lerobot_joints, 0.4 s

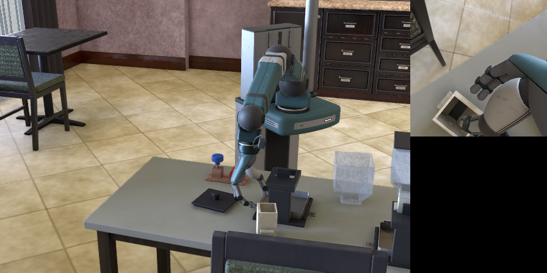R joints 49 55 56 58 74, 537 -501 847, 42 39 -82, -37 -75 -55, 36, tips 15 21 124, 24 72 125, 7 72 125. Torso joints 527. Base. Camera 1693 -1330 1585, -81 46 -36, 50 87 -1
{"j1.pos": 49.5, "j2.pos": 55.5, "j3.pos": 56.0, "j4.pos": 58.3, "j5.pos": 73.7, "grip.pos": 38, "thumb_x.pos": 14.8, "thumb_y.pos": 20.8, "thumb_z.pos": 124.3, "index_x.pos": 24.0, "index_y.pos": 72.3, "index_z.pos": 125.0, "middle_x.pos": 6.9, "middle_y.pos": 72.2, "middle_z.pos": 125.5, "t1.pos": 527.4, "forward.pos": 0.0, "left.pos": 0.0, "turn_left.pos": 0.0}

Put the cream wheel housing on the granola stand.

{"j1.pos": 49.4, "j2.pos": 58.4, "j3.pos": 56.1, "j4.pos": 55.4, "j5.pos": 72.9, "grip.pos": 21, "thumb_x.pos": 14.9, "thumb_y.pos": 29.3, "thumb_z.pos": 124.3, "index_x.pos": 23.9, "index_y.pos": 65.1, "index_z.pos": 125.1, "middle_x.pos": 6.9, "middle_y.pos": 61.4, "middle_z.pos": 125.6, "t1.pos": 527.4, "forward.pos": 0.0, "left.pos": 0.0, "turn_left.pos": 0.0}
